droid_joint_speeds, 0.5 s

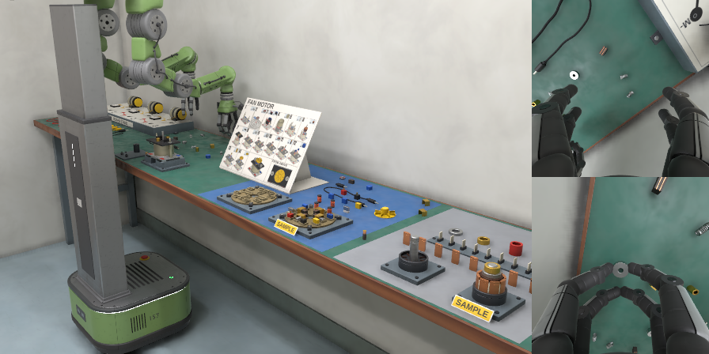R joints -16 -5 58 45 139 119 -43, 514 -75 63, 0 -1 -100, -95 -32 0, 17, tips 19 -16 147, 18 17 146, -18 6 143, -18 -6 143. L joints -5 -22 71 61 56 -143 -73, 467 167 136, -1 0 -100, 70 72 0, 118, tips 18 67 147, 18 -68 147, -18 -67 147, -18 68 147. Torso joints 751. Base. Camera -908 -2133 641, 59 75 -30, 78 -63 -2

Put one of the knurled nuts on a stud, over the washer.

[0.46, -0.48, 0.45, 0.20, -0.18, 0.29, -0.20, 0.99, 0.000, 0.000, 0.000, 0.000, 0.000, 0.000, 0.000, 0.000, 0.000, 0.000, 0.000, 0.000, -0.55, -0.32, -0.25, 0.42, -0.21, 0.28, -0.36, 0.33, 0.000, -0.016, 0.001, 0.000, 0.035, 0.000, 0.000, 0.035, 0.000, 0.000, -0.036, 0.000, 0.001, 0.000, 0.000, 0.000]
